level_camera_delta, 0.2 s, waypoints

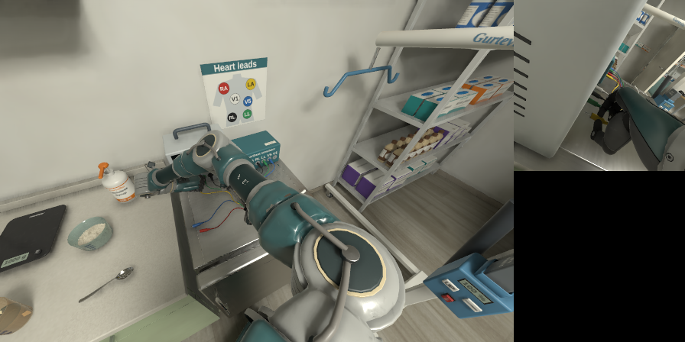R -255 585 495, 17 94 30, 85 -29 44, 0, tips 19 35 106, 19 54 108, 6 45 63, -10 43 56, -22 42 51. Base. Head -53 44. Camera 1471, 0 70 71, 100 0 0

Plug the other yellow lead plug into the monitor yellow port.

R494499513500500500501t501519488i504480485m500500500r500500500l501500500 B500500500
